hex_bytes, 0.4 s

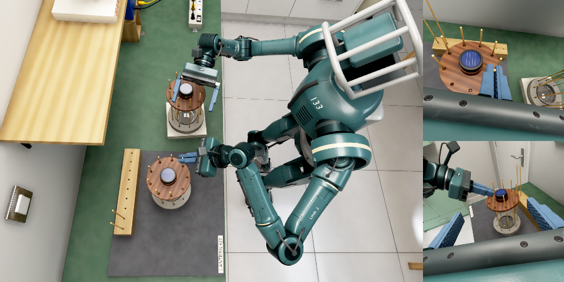R 5 766 451, -23 28 -93, -97 0 24, 110. L -19 834 286, -79 61 13, 16 0 99, 3. Base. Camera 1972, 8 92 39, 100 -9 0

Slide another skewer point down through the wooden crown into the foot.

80080080080080080000070B8058C2800800800FFF800800800
